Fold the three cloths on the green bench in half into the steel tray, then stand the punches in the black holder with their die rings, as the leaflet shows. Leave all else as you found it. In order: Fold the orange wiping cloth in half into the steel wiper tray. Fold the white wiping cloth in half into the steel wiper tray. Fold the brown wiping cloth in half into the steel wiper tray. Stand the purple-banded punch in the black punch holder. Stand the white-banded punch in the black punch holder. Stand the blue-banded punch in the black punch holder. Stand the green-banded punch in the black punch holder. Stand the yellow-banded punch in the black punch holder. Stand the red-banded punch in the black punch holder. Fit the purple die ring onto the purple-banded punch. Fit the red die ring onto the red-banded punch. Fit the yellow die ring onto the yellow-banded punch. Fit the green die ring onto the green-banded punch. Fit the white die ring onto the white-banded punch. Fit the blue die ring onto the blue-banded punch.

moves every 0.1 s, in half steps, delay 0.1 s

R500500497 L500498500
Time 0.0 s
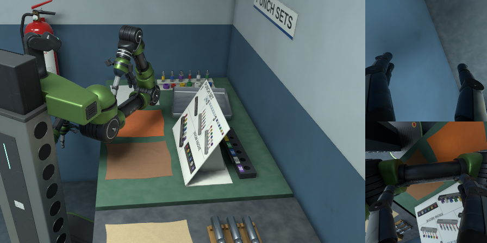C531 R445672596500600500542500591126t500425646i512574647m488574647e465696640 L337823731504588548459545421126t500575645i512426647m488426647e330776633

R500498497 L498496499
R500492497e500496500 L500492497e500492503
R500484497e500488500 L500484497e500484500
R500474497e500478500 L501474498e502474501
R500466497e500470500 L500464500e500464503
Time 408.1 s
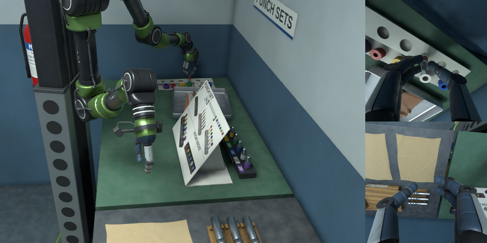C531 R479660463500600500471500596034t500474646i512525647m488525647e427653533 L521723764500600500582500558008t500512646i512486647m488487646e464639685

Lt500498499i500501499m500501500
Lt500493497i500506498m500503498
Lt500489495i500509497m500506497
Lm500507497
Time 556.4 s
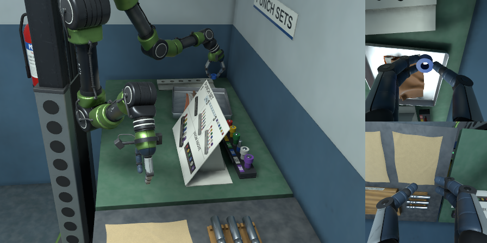C531 R479670463500600500471500596034t500474646i512525647m488525647e427663533 L553709732500600501600500499024t500520645i512479646m488479647e472651674

L507486441500536500500
L506486438500536500500
L507486437499536502500
L508486435497536501500
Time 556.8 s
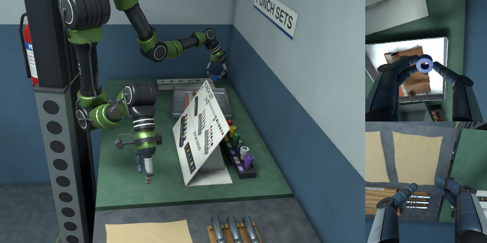C531 R479670463500600500471500596034t500474646i512525647m488525647e427663533 L555707722500600501598500479024t500520645i512479646m488479647e471652670

L506488434497538501500
L508488430498538499500
L508488430500540500500
L509486428500540500500
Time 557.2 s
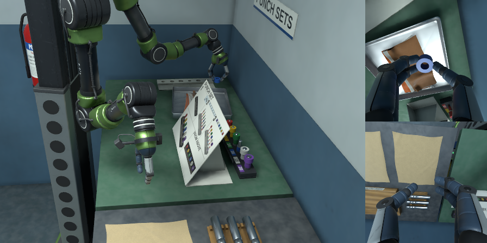C531 R479670463500600500471500596034t500474646i512525647m488525647e427663533 L556705711500600501591501459024t500520645i512479646m488479647e471653667

L509488428500540500500
L510490427500540500500
L509492424498540499500
L510492422498540499500
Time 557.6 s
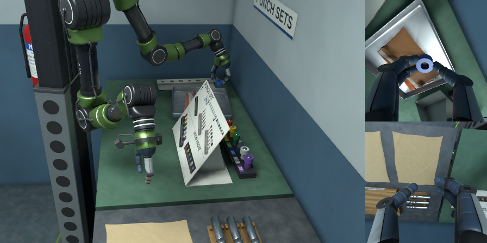C531 R479670463500600500471500596034t500474646i512525647m488525647e427663533 L558704700500600501580501440024t500520645i512479646m488479647e471654664

L508494421498542499500
L509494420500542500500
L510496418500542500500
L508496417500542500500
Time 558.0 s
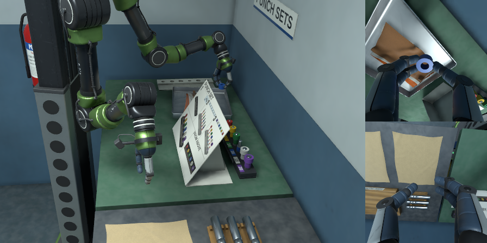C531 R479670463500600500471500596034t500474646i512525647m488525647e427663533 L560703687500600501564500423024t500520645i512479646m488479647e472655661

L508498417499542502500
L506498416499542502500
L507498414498542499500
L508496412498542499500
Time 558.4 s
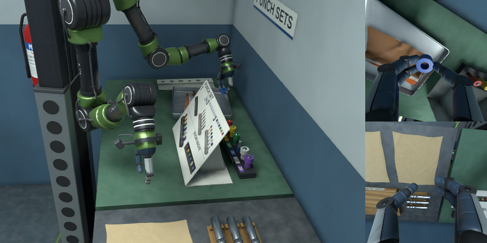C531 R479670463500600500471500596034t500474646i512525647m488525647e427663533 L562703673500600501544501410024t500520645i512479646m488479647e474655657

L506496411498542499500
L507496410500540500500
L506498407500540500500
L507498405500538500500
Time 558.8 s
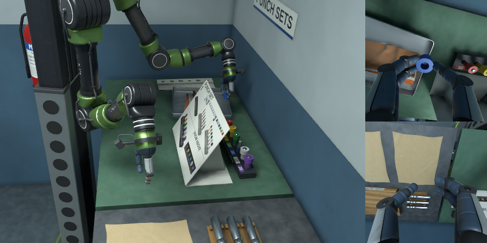C531 R479670463500600500471500596034t500474646i512525647m488525647e427663533 L563703659500600501522501402024t500520645i512479646m488479647e476654653

L506498403498532499500
L506500400497524501500
L504500394499518502500
L503500392500512500500
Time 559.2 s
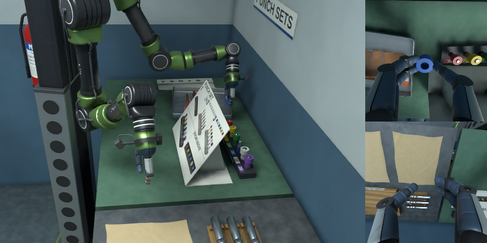C531 R479670463500600500471500596034t500474646i512525647m488525647e427663533 L565703643500600500504500400024t500520645i512479646m488479647e478654648

L504500390500510500500
L503502392498510499500
L505502397498510499500
L504502403498512499500
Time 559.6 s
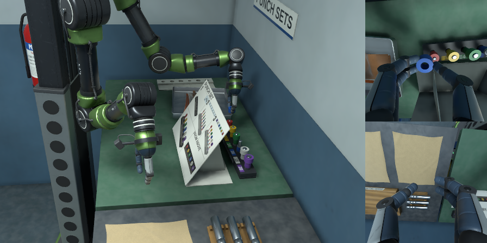C531 R479670463500600500471500596034t500474646i512525647m488525647e427663533 L566704625500600501498501400024t500520645i512479646m488479647e479653643

L504502412500518500500
L503500419500526500500
L504500426498530499500
L505500431498532499500
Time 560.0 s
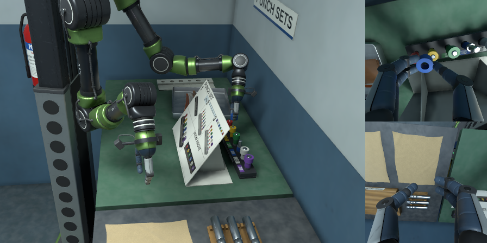C531 R479670463500600500471500596034t500474646i512525647m488525647e427663533 L567704611500600501487501401024t500520645i512479646m488479647e482652637

L503502437498532499500
L503500441500532500500
L501500445500532500500
L505500446500530500500
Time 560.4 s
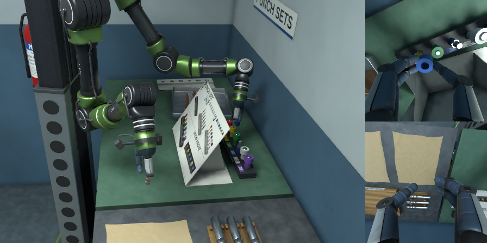C531 R479670463500600500471500596034t500474646i512525647m488525647e427663533 L568705600500600501470501405024t500520645i512479646m488479647e487649633

L504502448498528499500
L503502450498526499500
L502502452500526500500
L504504453500524500500
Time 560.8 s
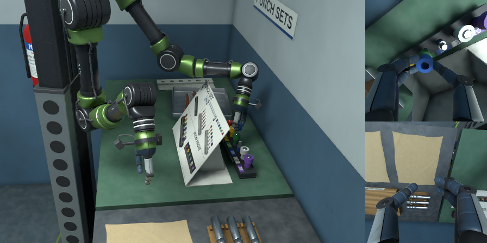C531 R479670463500600500471500596034t500474646i512525647m488525647e427663533 L569706592501600500455500411024t500520645i512479646m488479647e492645629

L504506453500522500500
L503508454500518500500
L503514454500514500500
L503518459500510500500
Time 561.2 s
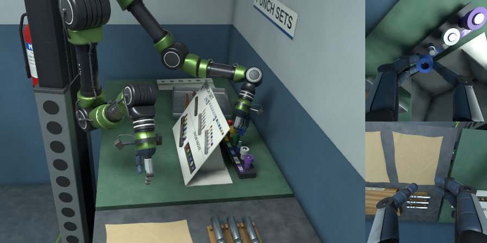C531 R479670463500600500471500596034t500474646i512525647m488525647e427663533 L570707584500600501445501417024t500520645i512479646m488479647e496640624

L501516471498508499500
L500508487498504499500
L497502496
hold
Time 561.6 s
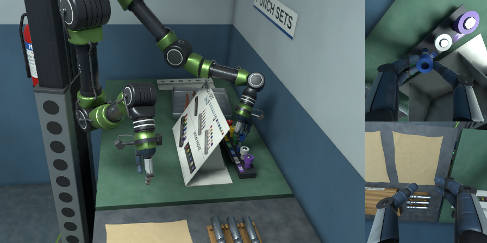C531 R479670462500600500471500596034t500474646i512525647m488525647e427663533 L570710579500600500441500419024t500520645i512479646m488479647e500636621

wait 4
L498498504
hold
hold
L498500504502500501500
L498502504
L498504504504500502500
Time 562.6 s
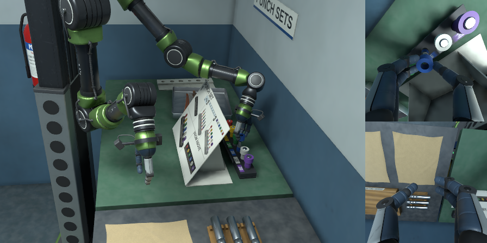C531 R479670463500600500471500596034t500474646i512525647m488525647e427663533 L570710579500600500441500419024t500520645i512479646m488479647e500636621

L498504504504500500500
L498506504504500500500
L498506504
L499506502
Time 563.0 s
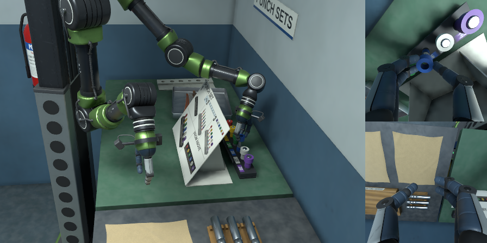C531 R479670463500600500471500596034t500474646i512525647m488525647e427663533 L570711580500600502441502419024t500520645i512479646m488479647e501635620

L497506501t500489497m500512496
L497506501
L497506501
L499506502
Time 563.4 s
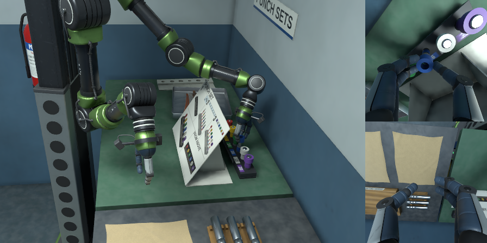C531 R479670463500600500471500596034t500474646i512525647m488525647e427663533 L570712580500600503441502419025t500521645i512479646m488479646e501635620

L498506504
L498506504
L496506503
L497506501
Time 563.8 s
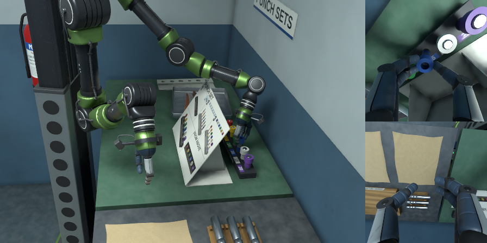C531 R479670463500600500471500596034t500474646i512525647m488525647e427663533 L570714580500600503441502419025t500521645i512479646m488479646e502634620

L497506501
L497504501
L496504503
L496506503
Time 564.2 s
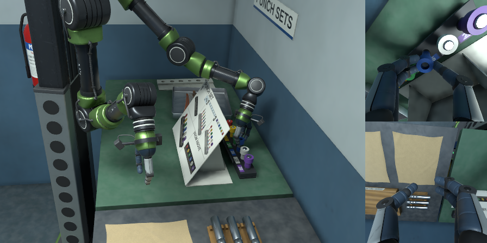C531 R479670463500600500471500596034t500474646i512525647m488525647e427663533 L570715580500600503441502419025t500521645i512479646m488479646e502633619

L496506503
L499506502
L499506502
L497506501
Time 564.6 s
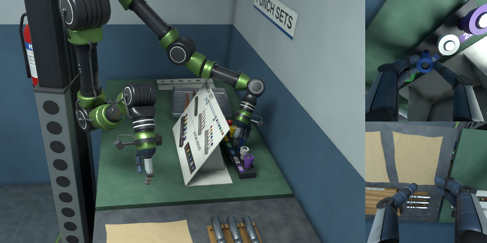C531 R479670463500600500471500596034t500474646i512525647m488525647e427663533 L570717580500600503441502419025t500521645i512479646m488479646e503633619

L496506503
L496504503
L496504503
L497506501
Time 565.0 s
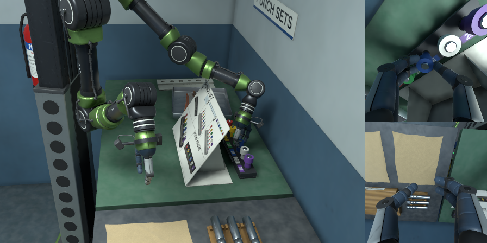C531 R479670462500600500471500596034t500474646i512525647m488525647e427663533 L570718580500600503441502419025t500521645i512479646m488479646e504632619

L496508503
L496498503
hold
L496498503
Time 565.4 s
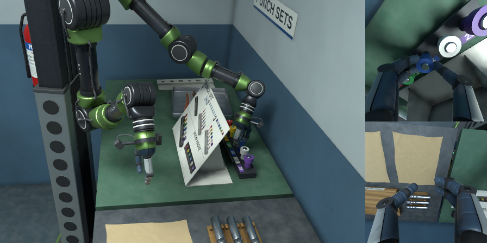C531 R479670463500600500471500596034t500474646i512525647m488525647e427663533 L570718580500600503441502419024t500521645i512479646m488479646e504631619

hold
hold
hold
Lt500490496i500507498m500510497
Lt500495499i500503500m500504499
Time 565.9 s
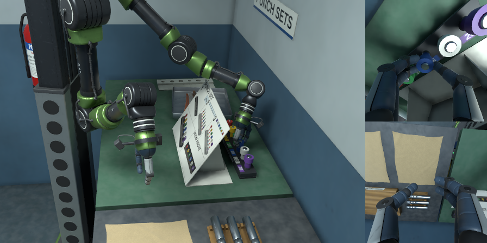C531 R479670463500600500471500596034t500474646i512525647m488525647e427663533 L570718580500600503441502419024t500521645i512479646m488479646e504632619

Lt500501500i500499500m500499500
Lt500502500i500498500m500498500
Lt500503500i500497500m500497500
Lt500503500i500497500m500497500
hold
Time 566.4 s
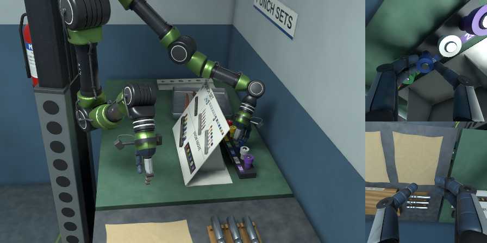C531 R479670463500600500471500596034t500474646i512525647m488525647e427663533 L570718580500600503441502419030t500524645i512476646m488476647e504632619

Lt500503500i500499500
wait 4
L496490503
L496484503
L496476503
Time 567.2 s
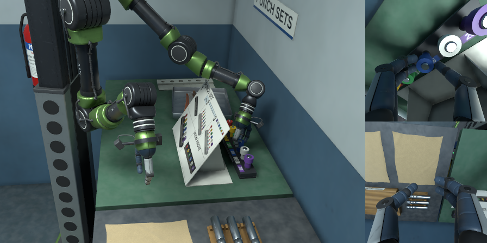C531 R479670463500600500471500596034t500474646i512525647m488525647e427663533 L570718580500600503441502419035t500527646i512475646m488475647e504632619

L497470501
L497468501
L496468503
L498470504
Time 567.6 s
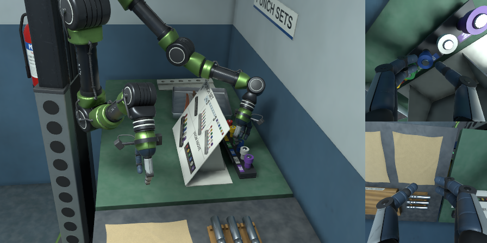C531 R479670463500600500471500596034t500474646i512525647m488525647e427663533 L570714580500600503441502419035t500527646i512475646m488475647e502634620

L498474504
L499482502
L497490501
hold
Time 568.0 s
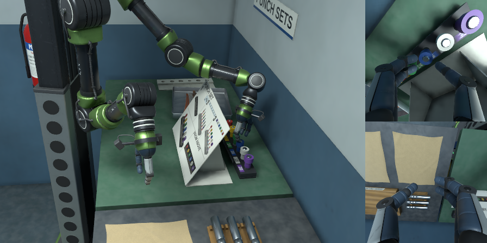C531 R479670463500600500471500596034t500474646i512525647m488525647e427663533 L570710580500600503441502419035t500527646i512475646m488475647e500635620

hold
hold
L498486504500494500500t500508500i500491500m500491500
L499476506497486501500t500517500i500483500m500483500
L501464512496478500500t500520500i500479500m500480500
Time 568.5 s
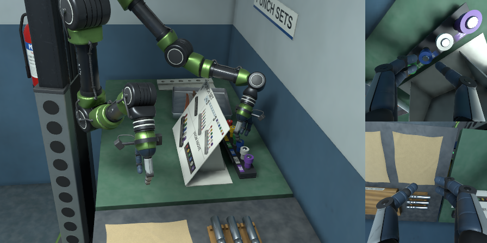C531 R479670463500600500471500596034t500474646i512525647m488525647e427663533 L570709580500600503442502419039t500529646i512473646m488473647e500636620

L500458513496474500500t500501500i500498500m500498500
L501458516496470500500t500503500i500497500m500497500
L500460518496466498500t500509500i500491500m500490500
L501464521498464499500t500520500i500480500m500480500
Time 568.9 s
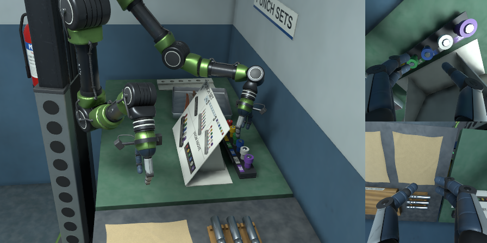C531 R479670463500600500471500596034t500474646i512525647m488525647e427663533 L571703581499600501453500412063t500541646i512460647m488460647e497639623

L500464522498462499500t500524500i500477500m500479500
L499468524500462500500t500524499i500477500m500478499
L500470527500462500500
L498474526500462500500i500492499m500490499
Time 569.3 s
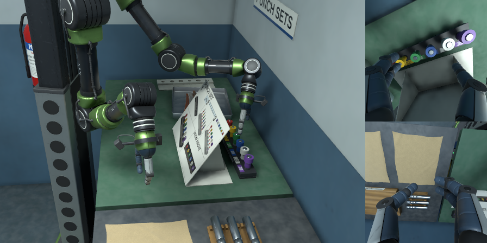C531 R479670463500600500471500596034t500474646i512525647m488525647e427663533 L571697585500600500473500404115t500568646i512434647m488436647e493643626

L500476527500462500500
L496482525500464500500
L498484526500468500500i500499500
L497490523500472500500
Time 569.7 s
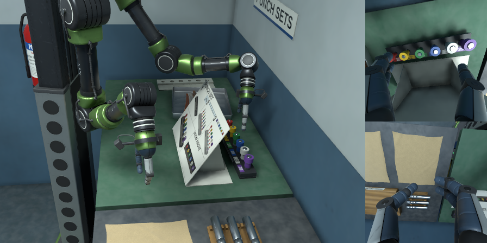C531 R479670463500600500471500596034t500474646i512525647m488525647e427663533 L571694589500600500493500400126t500576645i512427646m488426646e489647628

L498494521500476500500
L497496514500484500500
hold
hold
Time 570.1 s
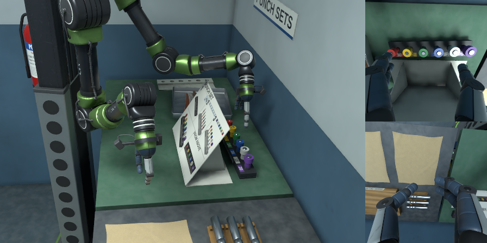C531 R479670463500600500471500596034t500474646i512525647m488525647e427663533 L571693592499600500508500400126t500576645i512426646m488426646e487648630

hold
hold
L499498520500498500500
L500498540
L501498561501496498500
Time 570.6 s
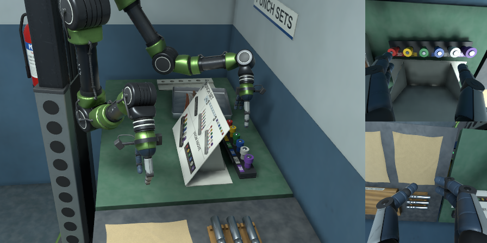C531 R479670463500600500471500596034t500474646i512525647m488525647e427663533 L571693593499600500509500400126t500576645i512426646m488426646e486649630

L499498573501494498500
L497498581500492500500
L494498587500492500500
L492498592500492500500
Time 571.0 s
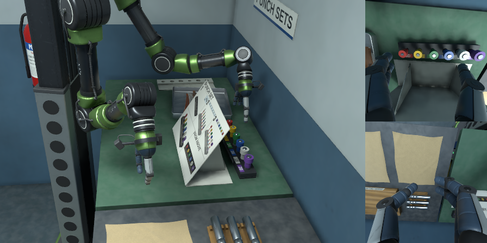C531 R479670463500600500471500596034t500474646i512525647m488525647e427663533 L571692603500600500512500401126t500576645i512426646m488426646e485650634

L490496596500492500500
L487496601500490500500
L484496604500490500500
L478496606501490498500
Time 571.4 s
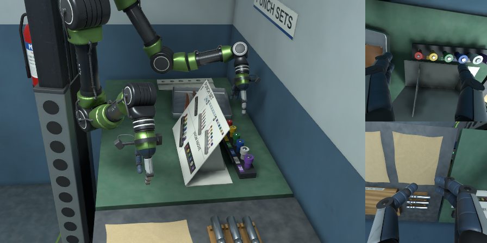C531 R479670463500600500471500596034t500474646i512525647m488525647e427663533 L570692618500600499517499401126t500576645i512426646m488426646e482652640

L474496605503490499500
L468496605502490501500
L466496604502488501500
L460496601500484500500
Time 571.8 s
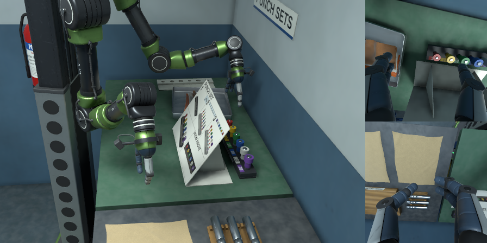C531 R479670463500600500471500596034t500474646i512525647m488525647e427663533 L567692635501600500522500403126t500576645i512426646m488426646e478654645

L456496601500478500500
L452494599500474500500
L446496598502472501500
L443494595502470501500
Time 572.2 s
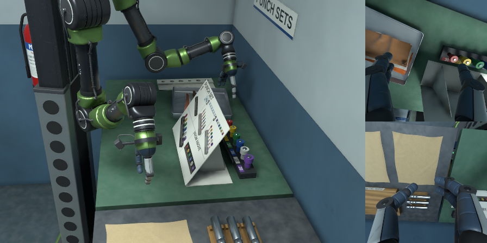C531 R479670463500600500471500596034t500474646i512525647m488525647e427663533 L560691652501600499533499406126t500576645i512426646m488426646e472656650

L440496593502470501500
L438494592502470501500
L435496588500472500500
L434494583500472500500
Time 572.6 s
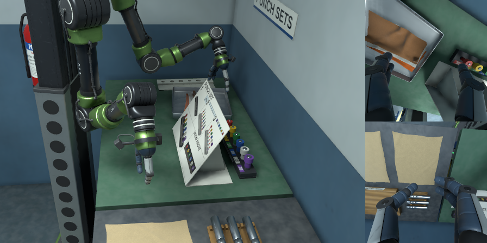C531 R479670463500600500471500596034t500474646i512525647m488525647e427663533 L551690667500600500548500412126t500576645i512426646m488426646e465659653

L434494579500474500500
L434494574502474501500
L434494570502476501500
L437496563502478501500
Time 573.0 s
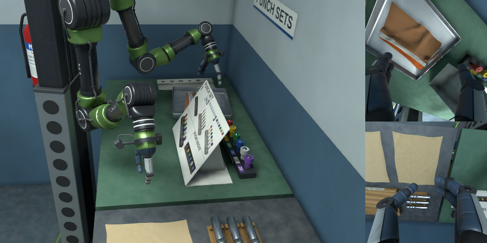C531 R479670463500600500471500596034t500474646i512525647m488525647e427663533 L541690681501600500561499421126t500576645i512426646m488426646e458660654

L440496557502480501500
L444496550500482500500
L450496542500484500500
L465496529
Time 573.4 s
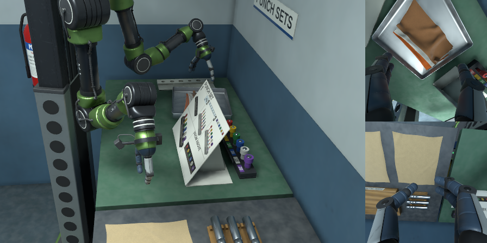C531 R479670463500600500471500596034t500474646i512525647m488525647e427663533 L531689690501600500570500429126t500576645i512426646m488426646e453661654

hold
hold
hold
hold
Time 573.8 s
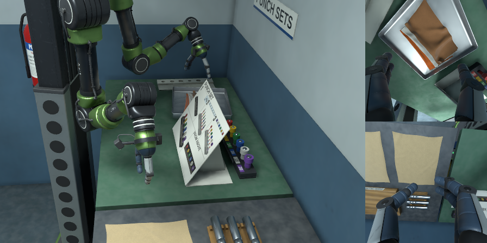C531 R479670463500600500471500596034t500474646i512525647m488525647e427663533 L527689694501600500573500432126t500576645i512426646m488426646e451662654

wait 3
L496498498
hold
hold
L498500499
hold
hold
Rt500491500i500508500m500508500
Rt500483500i500517500m500517500 L498498499
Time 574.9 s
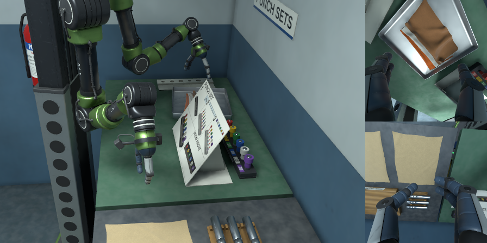C531 R479670463500600500471500596034t500474646i512525647m488525647e427663533 L527689694501600500573500432126t500576645i512426646m488426646e451662653

Rt500477500i500524500m500524500
Rt500474500i500527500m500526500
Rt500474500i500523500m500523500
Rt500475500i500525500m500525500
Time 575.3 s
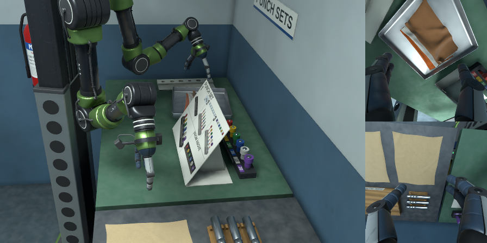C531 R479670463500600500471500596089t500446646i512553647m488552647e427663533 L527689694501600500573500432126t500576645i512426646m488426646e451662653

hold
Rt500492499i500510499m500510499
hold
hold
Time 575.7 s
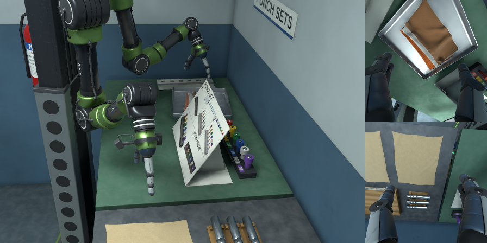C531 R479670463500600500471500596126t500426646i512573647m488573647e427663533 L527689694501600500573500432126t500576645i512426646m488426646e451662653

hold
hold
hold
hold
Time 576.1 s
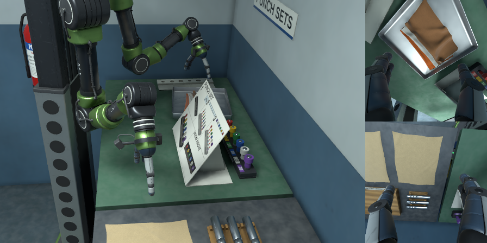C531 R479670463500600500471500596126t500425646i512574647m488574647e427663533 L527689694501600500573500432126t500576645i512426646m488426646e451662653

hold
hold
